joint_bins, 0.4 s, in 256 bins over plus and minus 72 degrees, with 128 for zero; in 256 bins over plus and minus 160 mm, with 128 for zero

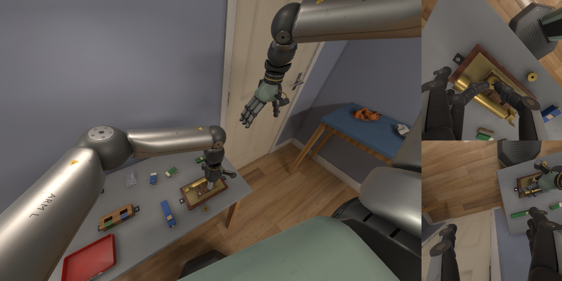R joints -29 136 31 103 -73 36 42, 502 -379 350, 0 0 -100, 0 100 0, 126, tips 0 -75 145, 23 74 147, 0 74 147, -23 74 147. L joints 88 -14 -107 77 -73 2 140, 432 -151 67, -1 0 -100, -75 66 0, 7, tips 0 13 143, 23 -79 145, 0 -12 145, -23 -78 145. Torso joints 783. Base. Camera 131 -30 692, 66 -23 -71, -34 -94 0

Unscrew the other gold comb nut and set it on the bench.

128 128 128 128 128 127 128 255 128 128 128 128 128 128 128 128 128 128 128 128 124 129 132 127 124 123 168 0 128 128 128 128 128 128 128 128 128 128 128 128 130 128 128 128
